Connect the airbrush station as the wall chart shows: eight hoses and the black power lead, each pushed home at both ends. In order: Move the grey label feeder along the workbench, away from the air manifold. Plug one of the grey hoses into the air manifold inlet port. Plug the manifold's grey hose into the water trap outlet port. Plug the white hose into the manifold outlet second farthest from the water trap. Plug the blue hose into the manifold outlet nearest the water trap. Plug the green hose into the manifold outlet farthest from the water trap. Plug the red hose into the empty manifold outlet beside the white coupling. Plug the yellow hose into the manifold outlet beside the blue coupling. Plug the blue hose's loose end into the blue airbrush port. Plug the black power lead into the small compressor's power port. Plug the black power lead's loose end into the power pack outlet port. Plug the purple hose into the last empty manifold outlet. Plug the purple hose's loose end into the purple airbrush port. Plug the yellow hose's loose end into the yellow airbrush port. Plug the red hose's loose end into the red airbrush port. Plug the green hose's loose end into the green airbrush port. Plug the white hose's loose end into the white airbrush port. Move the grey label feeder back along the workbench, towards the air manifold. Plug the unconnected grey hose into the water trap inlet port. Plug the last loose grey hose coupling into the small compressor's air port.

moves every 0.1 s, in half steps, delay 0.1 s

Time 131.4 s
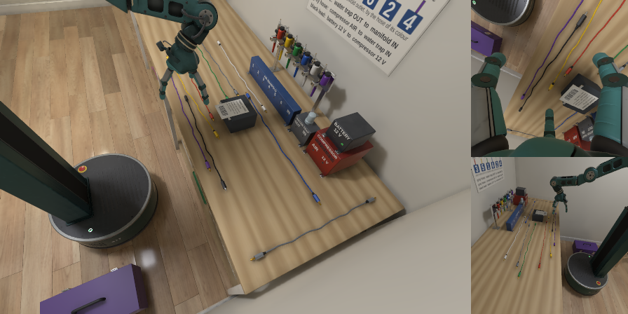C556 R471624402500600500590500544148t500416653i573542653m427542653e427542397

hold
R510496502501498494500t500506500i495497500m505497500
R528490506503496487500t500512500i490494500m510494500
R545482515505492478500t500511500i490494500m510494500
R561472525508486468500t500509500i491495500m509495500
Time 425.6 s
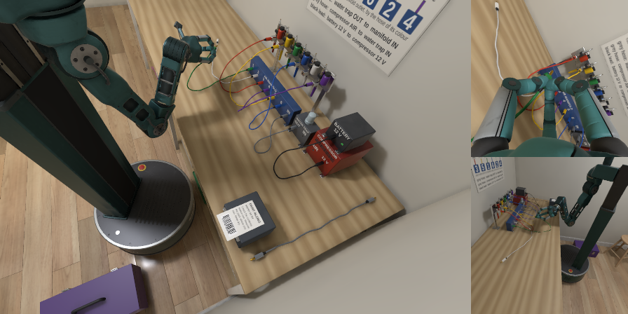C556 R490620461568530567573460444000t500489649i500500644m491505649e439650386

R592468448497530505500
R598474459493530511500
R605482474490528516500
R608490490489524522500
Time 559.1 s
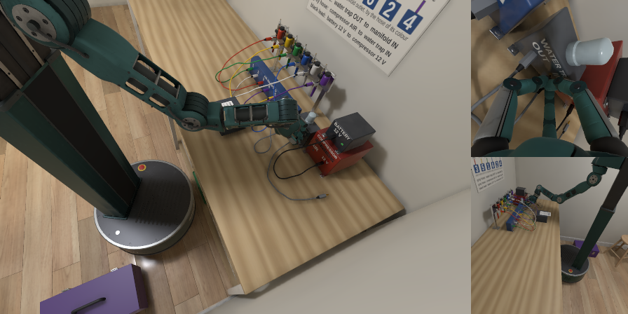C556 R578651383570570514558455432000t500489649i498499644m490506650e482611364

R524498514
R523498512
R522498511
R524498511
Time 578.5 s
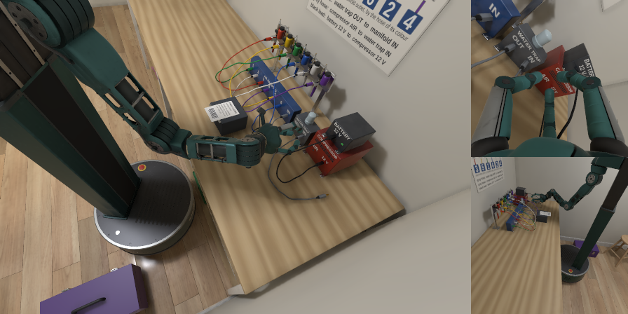C556 R566633366589527536545453424029t500477652i520511653m480512653e461625352

R547466392491520528500
R544482399493522526500
R541496407492520525500
R534504421494518521500
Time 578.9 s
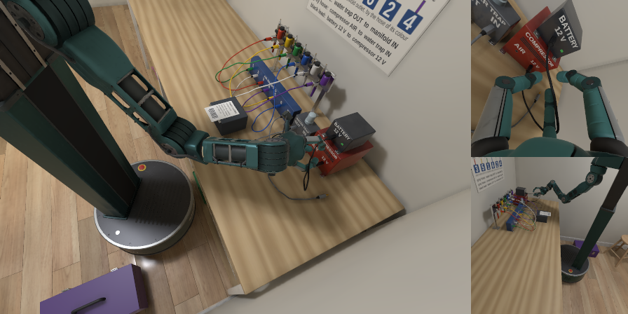C556 R575626344586546522543457421029t500477652i520511653m480512653e475613342

R525506433495516519500
R517506448497512515500
R511504460496510511500
R507504477
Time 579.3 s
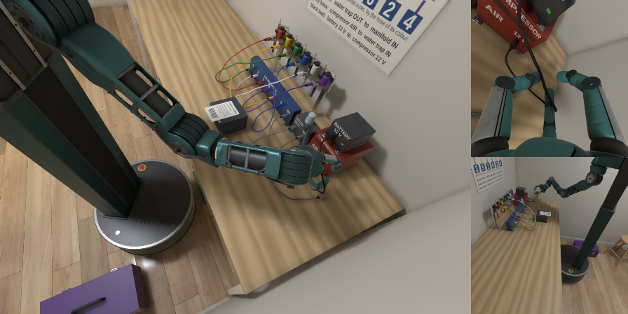C556 R581627329581558511540460418029t500477652i520511653m480511653e483602336

hold
Rm499501500
hold
hold
R500508500m498501500e500508500
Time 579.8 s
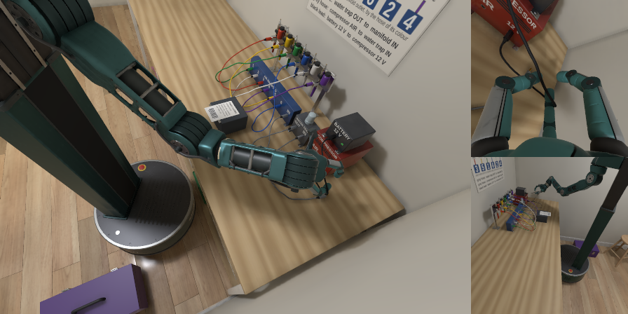C556 R582628326580560508539460417029t500477652i520511653m481511652e484600335

R500524500e500522500
R500540500e500536500
R500550500e498544501
R500550500m501500500e500544500
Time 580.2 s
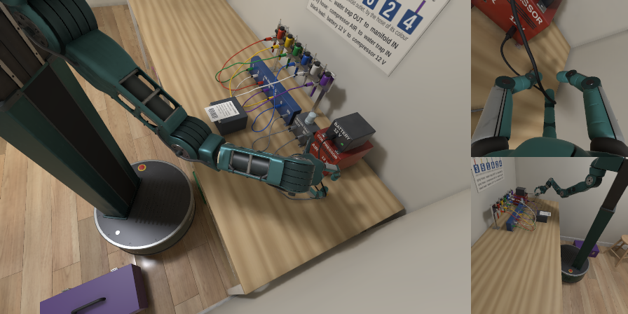C556 R582634326580560508539460417030t500477652i520511653m479512652e484604335

R500546500e500542500
R500540500e500542500
R498542501e500542500
R500540500e500540500
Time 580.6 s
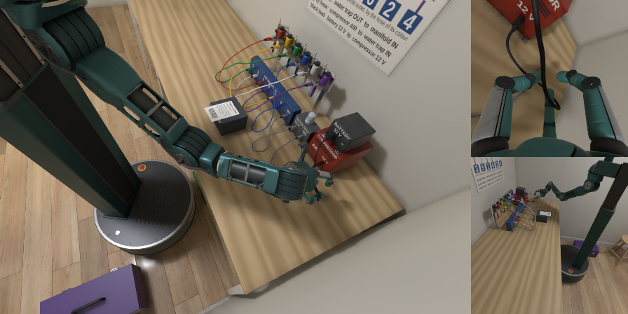C556 R582644326580560508539460417029t500477652i520511653m480512652e484613335

R500538500e500538500
R500532500e502536499
R500520500e503532500
hold
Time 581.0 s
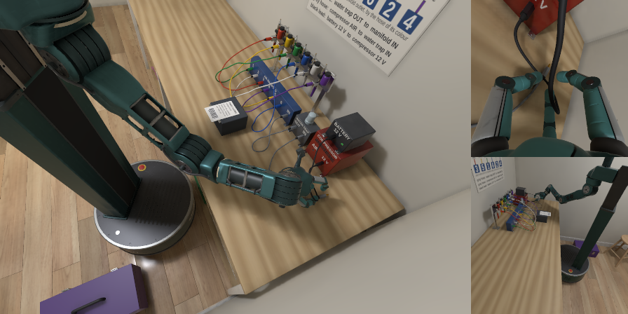C556 R582651326580560508539460417029t500477652i520511653m480511652e484621335

hold
hold
hold
hold
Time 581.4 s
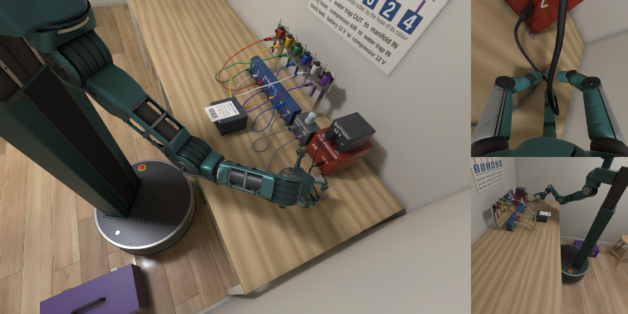C556 R582651326580560508539460417029t500477652i520511653m480511652e484623335

hold
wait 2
R490500503500500497500
R477500506501500494500
R459500507501500492500
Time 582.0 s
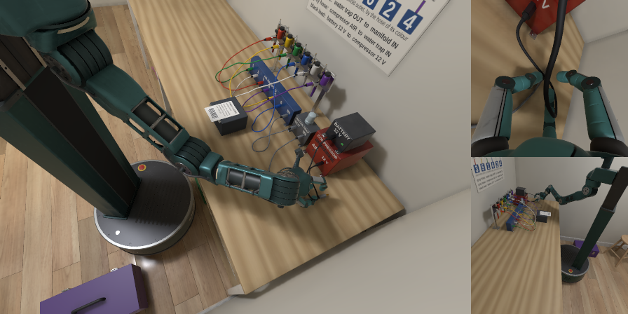C556 R580651326580559508538459417029t500477652i520511653m480511652e484624335

R451498506501500489500
R440498502501500486500
R437498495501500486500
R438500491501500486500
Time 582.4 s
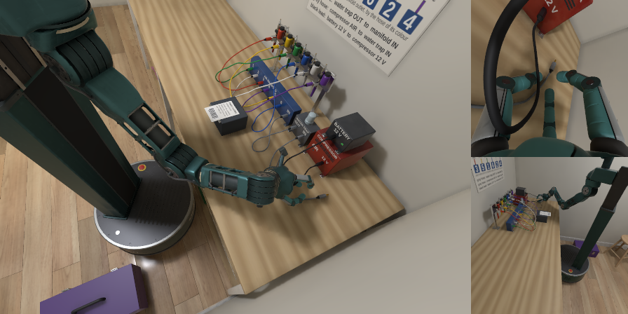C556 R569651327585552508535457417029t500477652i520511653m480511652e474635337

R446500487501500486500
R458500490501500486500
R472500491
R488500494502500496500
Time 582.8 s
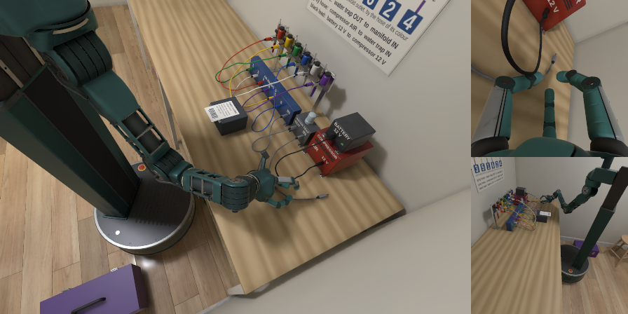C556 R559650325590543509530455416029t500477652i520511653m480511652e463644338

hold
hold
R523502502499500506500
R545504502497500513500
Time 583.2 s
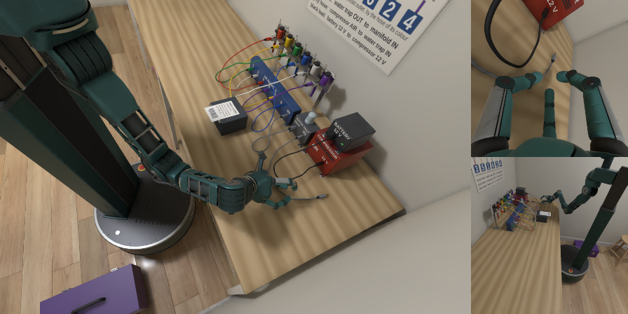C556 R558650325590543509530455416029t500477652i520511653m480511652e461645338

R558506504497500515500
R557506503499500514500
R557506503499502514500
R557504503499502514500
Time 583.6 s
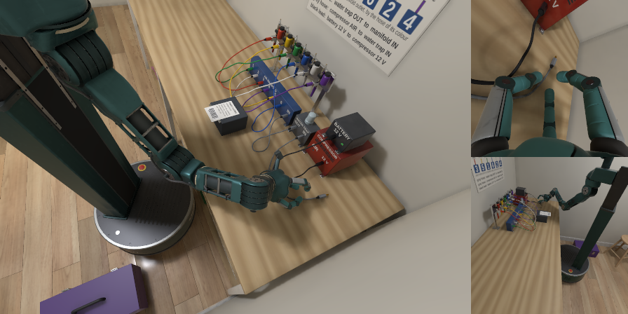C556 R570652325585552509534457417029t500477652i520511653m480511652e471637336

R555504504500502516500
R552504504499500514500
R533502502499500508500
hold
